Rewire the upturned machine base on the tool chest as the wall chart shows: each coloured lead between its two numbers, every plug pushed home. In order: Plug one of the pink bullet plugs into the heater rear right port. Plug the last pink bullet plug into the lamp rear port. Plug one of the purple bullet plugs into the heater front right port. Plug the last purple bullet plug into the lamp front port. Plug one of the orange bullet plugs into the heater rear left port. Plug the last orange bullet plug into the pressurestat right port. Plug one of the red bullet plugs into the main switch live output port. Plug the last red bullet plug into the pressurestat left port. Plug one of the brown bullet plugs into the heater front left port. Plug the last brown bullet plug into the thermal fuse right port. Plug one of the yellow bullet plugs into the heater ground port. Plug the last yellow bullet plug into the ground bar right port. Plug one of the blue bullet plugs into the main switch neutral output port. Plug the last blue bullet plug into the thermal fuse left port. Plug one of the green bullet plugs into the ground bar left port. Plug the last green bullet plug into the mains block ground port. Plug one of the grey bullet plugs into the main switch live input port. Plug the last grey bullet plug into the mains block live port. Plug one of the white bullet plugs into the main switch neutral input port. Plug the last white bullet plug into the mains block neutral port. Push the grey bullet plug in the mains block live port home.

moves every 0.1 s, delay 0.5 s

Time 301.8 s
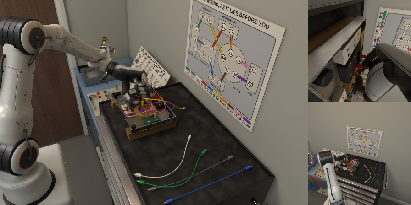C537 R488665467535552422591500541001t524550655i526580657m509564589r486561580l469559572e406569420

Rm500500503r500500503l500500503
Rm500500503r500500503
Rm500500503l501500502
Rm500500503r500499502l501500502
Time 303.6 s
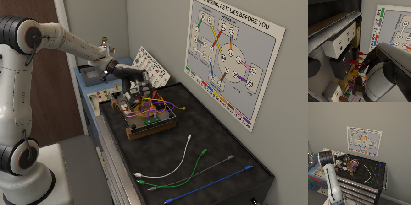C537 R489662464535552422591500541002t524549655i525584657m509561605r486557594l470556585e405567417

Rt503518491i504484490m500500495r500500496l501500496
Ri503484491m500500495r500500496l501501496
R499502498t502518491i501483490m500500495r500500496l501501496
R498506499t502517491m500500496r500500496
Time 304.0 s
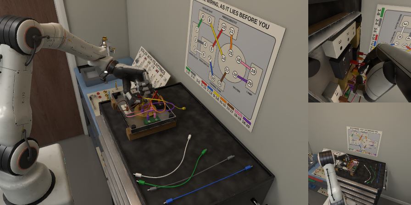C537 R489661464535552422591500541000t524553655i526580658m509561605r486557594l470556585e405567417

R498507499i496485491m500500496r500501496l500501497
R500507496t506514494i502484491m500500496r500501496l500501497
R500508497m500500496r500501496l500501497
R499509498m500500496r499501496l500501497
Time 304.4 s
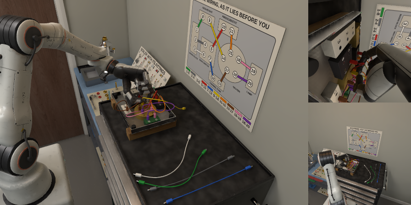C537 R489661464535551422591500541000t525556653i535576656m509562600r486557590l470556580e405567417

R498509497
R498509495i504483490m500502498r499502498l500501498
R499509495
R500509495
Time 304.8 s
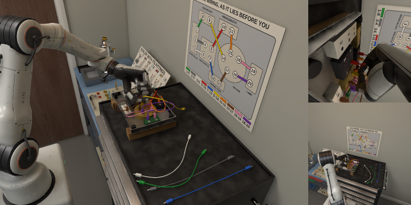C537 R489662464536552422591500542000t520560650i527575655m509562595r486558584l470557576e406567417

R500507496m500501499r500502499
R500505496
R500504496
hold
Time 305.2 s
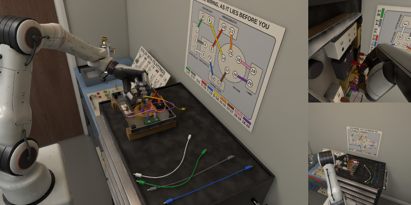C537 R489663465536553423591499542000t519561650i527575655m509562590r486559581l469559573e406567417

hold
R499505497
hold
hold
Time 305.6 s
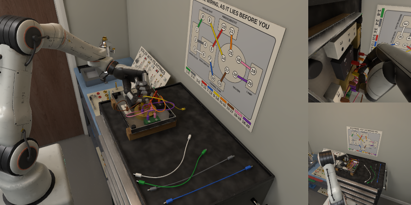C537 R489663465535553423591500542000t520560651i527575655m509564589r486561580l469559572e406568417

hold
hold
hold
hold
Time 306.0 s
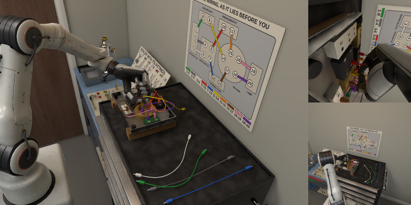C537 R489662465535552423591500541000t520560651i527575655m509564589r486561580l469559572e406568417

Rt506508497i502490494m500498504r500499502l501499502
Rt505496501i500502499m500495508r500497509l501498505
Rt504489503i499509501m499500510r500499509l501497510
Rt504488504i498510502m500500508r500499506l501498506
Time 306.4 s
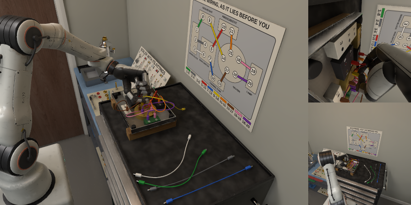C537 R489662465535552422591500541000t520560651i527575655m509564589r486561580l469559572e406568417

R500504497t506490504i498508502m500500505r500500503l500499503
Ri499503501m500500503r500500503l500500503
Rt501500501i500499500m500500503r500500503
R499498499t499502500m500500503r500500503
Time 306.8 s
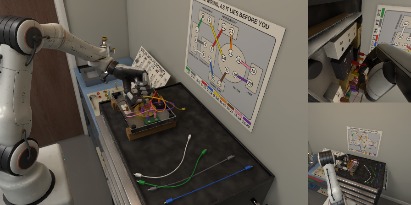C537 R489662465535552422591500541000t520560651i527575655m509561593r486559583l469558574e406568417

R497496500m500500503r500499502l501500502
R496493500
R497495500r500499501
hold
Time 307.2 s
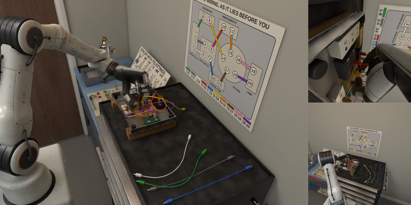C537 R489664464535552422591500541005t525547655i525586657m509561601r486559590l469556581e406568418

hold
Rt500503500i500496500
Rt501505500i501495500
Ri501494500
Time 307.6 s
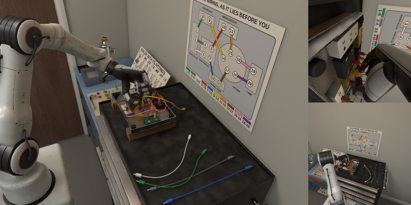C537 R488662464535552422591500541003t524549655i525584657m509561604r486558593l470556585e405567417

Rt500504500i500500499
Rt500503500
Rt499499499i500497498
Rt501506496i502488496m500500498r500500498l500500498
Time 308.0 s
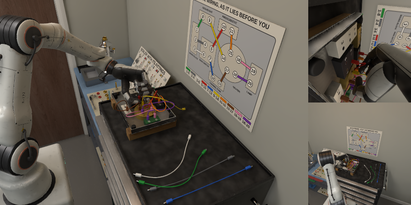C537 R488662465535552422591500541001t524550655i525583657m509561605r486557594l470556585e405567417

Rt502513492i504482491m500499495r500500496l501500496
Rt503518490i504480488r500500496
R500502499t503518490i503481488m500500495r500500496l501501496
R501505500m500500495r500500496l501501496
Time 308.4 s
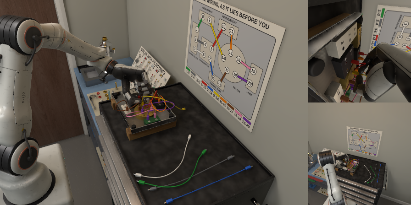C537 R488662465535552422591500541000t525554655i526582657m509561605r486557594l470556585e405567417

R502507499r500500496
R502508498m500500496r500501496l500501497
R500507499t504518490i503482490m500500496r500501496l500501497
R498507498
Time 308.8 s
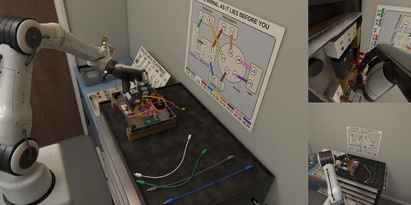C537 R488662465535552422591500541000t525555653i528578656m509561600r486557590l470556581e405567417

R498507496m500501497r499501496l500501497
R498507495
R499507496m500502498r499502498l500501498
R500506497
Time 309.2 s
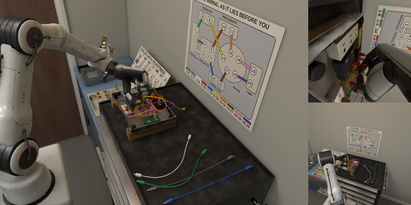C537 R489663465535552422591500541000t522555653i527577655m509561595r486558585l470557577e406568418

R500504498m500502498r500502499l500501499
R499502498
hold
hold
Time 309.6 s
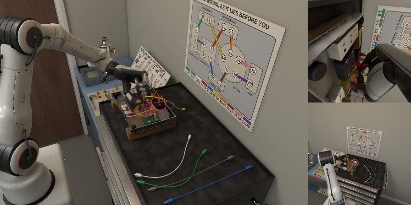C537 R488663465536552423591500542000t521556653i527578656m509562591r486559581l469558574e406568418

Rt505518490i503481489
Rt505516492i503484491m500499502r500500501l501499501
R499503498t504506496i501494496m500499507r500497504l502497504
Rt502496500i499504500m500498509r500498508l501498507
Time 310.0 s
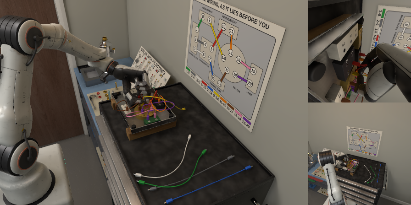C537 R489663465535552422591500541000t522556654i527578656m509564589r486561580l469560572e406568418

Rt503493501i499507501m499499513r500498512l501497509
Rt503493502i499508502r500499509l500499507
Rt503494501i499506501m500500507r500499506l500499505
Rt501498500i500501500m500500503
Rt499500500
R500496499t499498500i500501500
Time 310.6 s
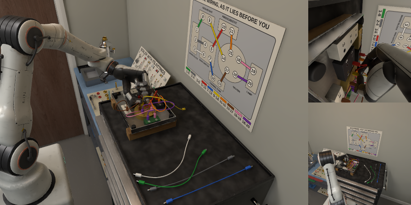C537 R489663465535552422591500541000t522555653i526579655m509563595r486558584l470557576e406568418

R499491500
R498485502504500501500
R498480504509500504500
R502472503510502504500
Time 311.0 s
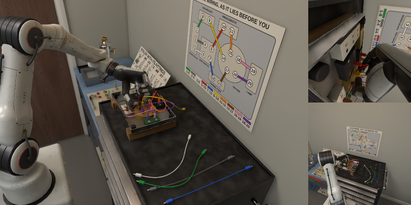C537 R488664465535552422591500541006t525547655i525587657m509562605r486557594l470556584e406568419

R508463501508505503500
R513454501510511503500
R517448501514518504500
R524445501519524503500
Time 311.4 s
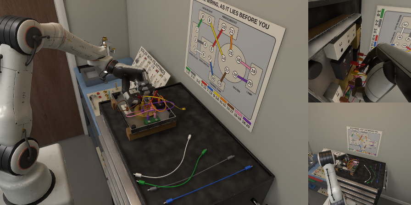C537 R488662465535552422591500541008t524546655i525588657m509562606r486557594l469555584e405567416

R530450501522527502500
R538462502524528500500
R548477503524529497500
R550502504522527494500
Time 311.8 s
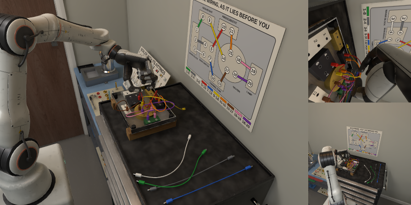C537 R491646467526566429594499534008t524545655i525588657m509562606r486557594l469555584e404564410

R546524504520526492500
R537541503515520492500
R527550502510514493500
R521554501506508495500
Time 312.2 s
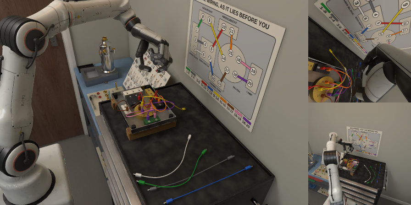C537 R502626470499587451600498494008t524545655i525588657m509562606r486557594l469555584e413567412

R517557501
R514557501
R509554501
R504548500
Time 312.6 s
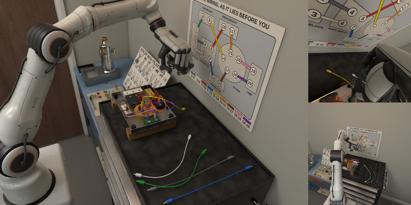C537 R522635474493598480590498457008t524545655i525588657m509562606r486557594l469555584e425575419

R501541499
R499526499
R498511499
hold
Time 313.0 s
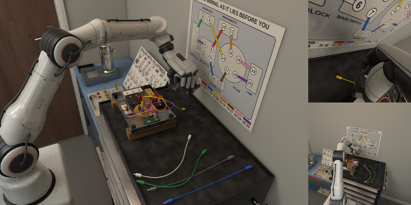C537 R530656475495599486586497450008t524545655i525588657m509562606r486557594l469555584e432580422

hold
hold
hold
R502508501500501500500t500501500i500499500
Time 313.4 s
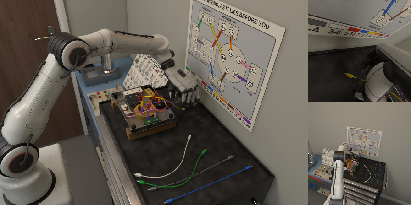C537 R532676476495599486587497450008t524545655i525588657m509562606r486557594l469555584e434584425

R505516504t500503499i500497499m500500499r500500499l501500499
R504517503500501500500t500503500i500498500m500501500r499500500l501500500
R501511501i500498499m500500499r500500499
R500507500t500503499i500497498m500500497r500501497l500500498
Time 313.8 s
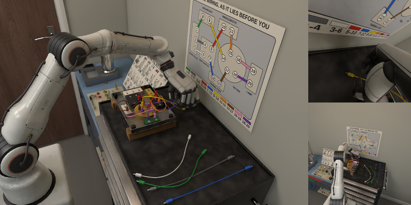C537 R532676476496599486587496450008t524545655i525588657m509562606r486557594l469555584e434584425

R500505499t500499500i500499500m500500501r500501500l500500501
Rt500499501r500500501l500500501
R499500498t500499501
hold
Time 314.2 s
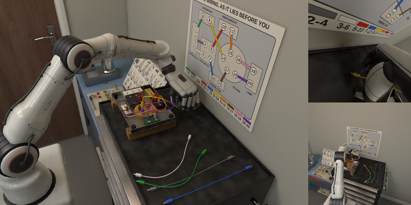C537 R533682477495599486586496449005t524548654i525586657m509562605r486557594l470555584e437587427

Rt500505500i500495500
hold
Rt500505500i501495500
Rt500500499i500499499
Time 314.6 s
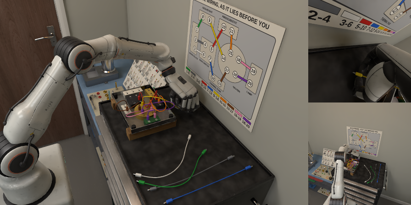C537 R534684477496599486586496449004t524548655i525585657m509562605r486557594l470555585e437588428

Rt501501498i501497497m500500498r500500498l500500498
Rt501503498i501495497m500499495r500500496l501500496
R500497499t501505498i501494498r500500496l501501496
R500494499m500500495r500500496l501501496
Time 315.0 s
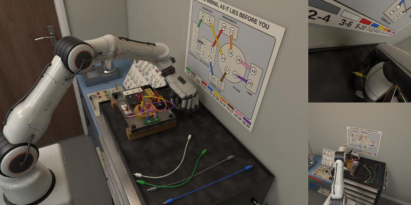C537 R533685477496599486586496449000t524551655i525583657m509562606r486557594l470555585e437588428

R499491499t500505498m500500495r500500496l501501496
R499488499i501495498r500500496
R500486499m500500496r500501496l500501497
R500484499m500500496r500501496l500501497
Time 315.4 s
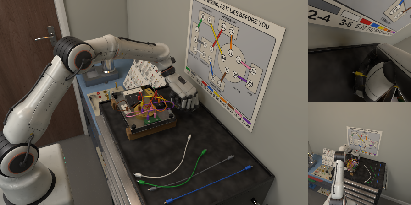C537 R533684477496599486586496449000t525552654i526580656m509561602r486557591l470556582e437588428

R500486498
Rm500500496r499501496l500501497
hold
R499500499m500501497r499502498l500501498
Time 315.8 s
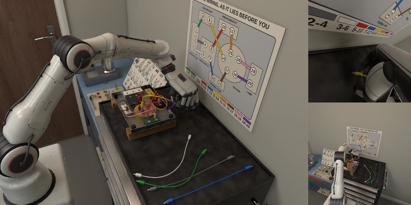C537 R533681477496599486586496449000t525553653i526580656m509561597r486557586l470557577e436587427

hold
Rm500502498r500502499l500501499
R499496499
R497483499499498501500
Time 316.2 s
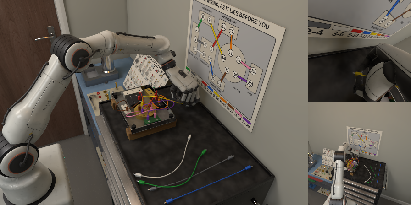C537 R534676477496599486586496449000t525553653i526580656m509561592r486558582l469558574e436586426

R495467500498496502500t500504499r500501499
R493454502495492503500i500496498
R492448502492488504500
R492447502489484505500t501504499
R492446502487482506500
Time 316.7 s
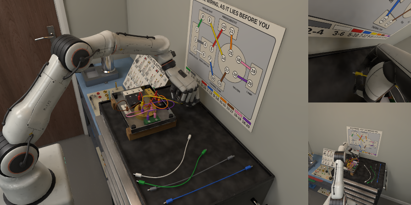C537 R533676477496599486586496449000t525553653i526580656m509563589r486560580l469559572e436586426

R490447504485480505500
R486447505483479504500
R477453507483478502500
R467460511483477501500
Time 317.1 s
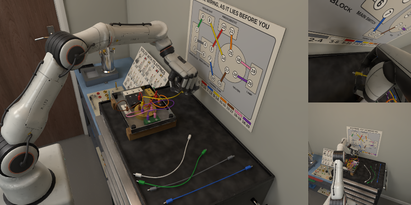C537 R531658478494597478592497460000t524553654i526580657m509564589r486561579l469560572e432582425

R456477514483478500500
R451495515483479499500
R453515514484480497500
R461530511486482497500
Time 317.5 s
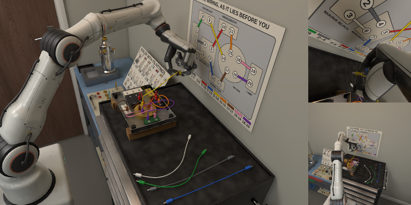C537 R526635479497590456599498489000t525553654i526580657m509564589r486561579l469560572e429581426

R476544507489485497500
R487551503491487497500
R495551500495493499500
R498548498499497500500
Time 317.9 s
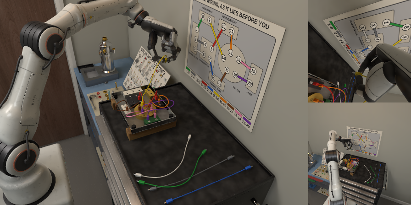C537 R510623484517575437597499524000t525553654i526580657m509564589r486561579l469560572e416573423

R500539498
R500529498
R500515499
hold
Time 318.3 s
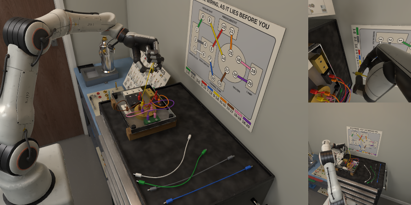C537 R499640488538561430588499547000t525553654i526580657m509564589r486561579l469560572e408570421

hold
hold
hold
R499506498t500505498i501495497m500500501
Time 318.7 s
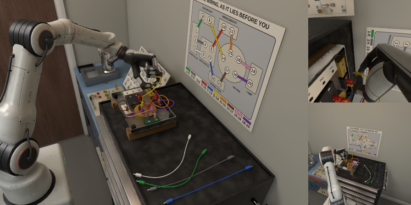C537 R499658488540560430587500549000t525553654i526580657m509564589r486561579l469560572e410573426

R499512498t501508497i502492496r499500501l501499501
R499511499t501509496i502491495
R499506499t501510496i502490495
R499503499r500501499
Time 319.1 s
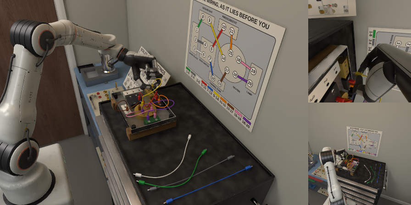C537 R499659488540560431587500549000t525553654i526580657m509564589r486561579l469560572e410573426

Rl500501499
R498500499m500500499
R497500500
R496500500
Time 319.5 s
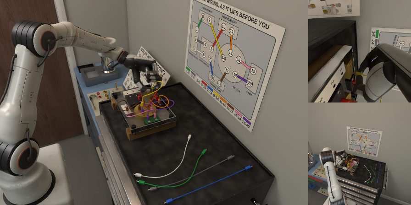C537 R499663488539560430587500549000t525554654i526580656m509564589r486561580l469559572e411574427

R496501500
hold
R498502499
hold
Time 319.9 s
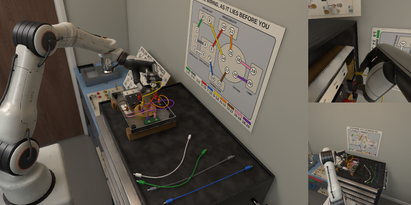C537 R499664488539560431587500549000t524554654i526580657m509564589r486561580l468560572e411574428

hold
R498503498t502511495i502487493m500500501l501499501
R498505497t503518491i503481489
R497507497t503520490i504479488
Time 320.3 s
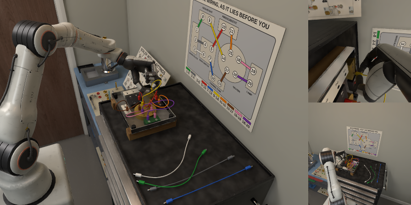C537 R498664488540560431587500549000t524554654i526580657m509564589r486561579l468560572e410575428

R496507498i504479487
R497508497t504518490i501478486
R499507497i503478487m500500499
R499506497
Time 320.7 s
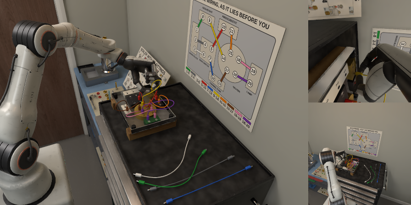C537 R498665489540560431587499549000t524554654i526580657m509564589r486561579l468560572e411575428

R497504497
R497503498
R497501498
hold
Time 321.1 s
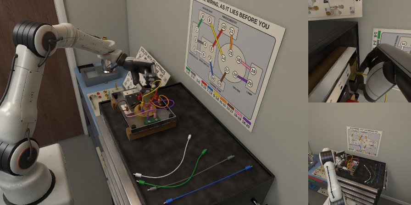C537 R498666489540561431587499549000t523556653i526580656m509564590r486561580l469559573e411575428

hold
Rt503514493i501483490
Rt501505498i500494497
Rt500499500i502500500
Rt500499500i502501500
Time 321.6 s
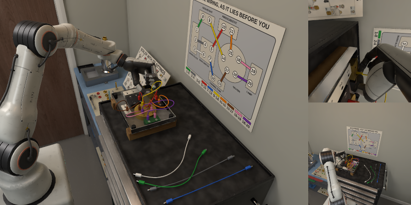C537 R498666488539561431587499549000t524556653i528580657m509564589r486561580l469559573e411575428

Rt500498500i501501500
Rt500498500i500501500
Rt500497500i500502500
hold
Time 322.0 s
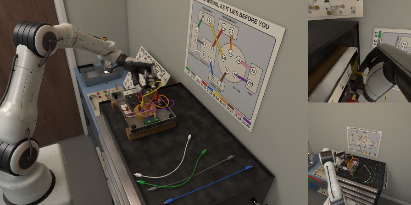C537 R498666488540560431587499549000t524556653i526580657m509564589r486561580l469559573e411575428

Ri501502500
Ri501501500
R500499499t500499500i500503500m500500501r500500501l500500501
R499495501t501496501i499505500m500499508r500500504l500500504
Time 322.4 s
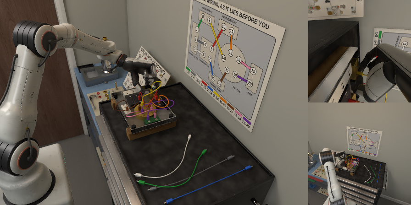C537 R497667488539560431587500549000t524553653i527583657m509564589r486561580l469559573e411575428

R497490503t501495501i499505500m500497510r500497508l500499505
R495484506502500501500i498502500m500498511r500495507l501497508
R493479510504500502500i498499500m500500508r500497507
R491474514506500503500t500499500m500501506r500499506l501499503
R490472517507500504500r500500503l501500502
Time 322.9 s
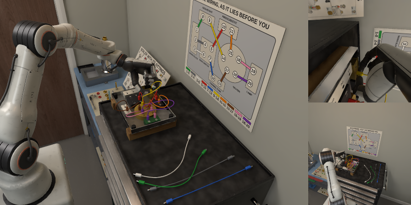C537 R497667488539560431587500549002t524551653i528585657m509564589r486561580l469559573e411575428

R490469517510500506500r500500503l501500502
R493467512511501506500
R505467495507501504500m500500501l501500502
R517470478
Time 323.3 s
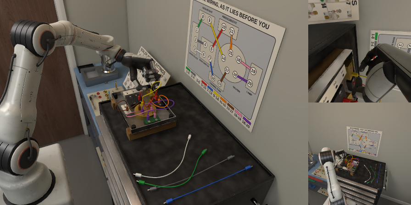C537 R495661492539563432587500549007t524546654i526589657m509561601r486557589l469556581e409574427

R526470466l500499501
R530465461
R531467459
R533471457
